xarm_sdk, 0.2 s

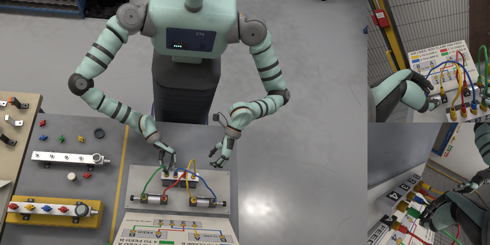R 536 -55 959, 95 3 -32, 1 99 12, 4, tips 13 29 105, 18 46 106, 4 46 106. L 513 113 1053, 25 -53 -81, -97 -20 -16, 21, tips 12 -22 105, 18 -56 105, 3 -57 105. Base. Camera 859 -43 2120, -42 4 -91, -5 100 6
right.set_servo_cartesian([536.2, -55.3, 959.2, 160.1, 70.1, 160.7])
right.set_gripper_position(47)
right.move_thumb(12.8, 28.5, 104.6)
right.move_index(18.1, 45.5, 105.9)
right.move_middle(3.8, 45.7, 105.8)
left.set_servo_cartesian([512.9, 112.9, 1052.6, -168.5, -34.4, -85.0])
left.set_gripper_position(226)
left.move_thumb(12.5, -22.4, 104.5)
left.move_index(17.8, -56.2, 105.1)
left.move_middle(3.2, -56.7, 105.4)
base.move(0.0, 0.0, 0.0)

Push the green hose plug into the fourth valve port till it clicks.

right.set_servo_cartesian([537.4, -56.1, 956.7, 160.1, 70.1, 160.7])
right.set_gripper_position(0)
right.move_thumb(12.8, 34.5, 104.6)
right.move_index(18.1, 45.5, 104.9)
right.move_middle(3.8, 40.6, 105.6)
left.set_servo_cartesian([513.1, 112.8, 1052.5, -168.5, -34.4, -85.0])
left.set_gripper_position(231)
left.move_thumb(12.3, -21.6, 104.4)
left.move_index(17.8, -56.2, 105.0)
left.move_middle(3.2, -57.3, 105.3)
base.move(-0.1, -0.1, 0.0)
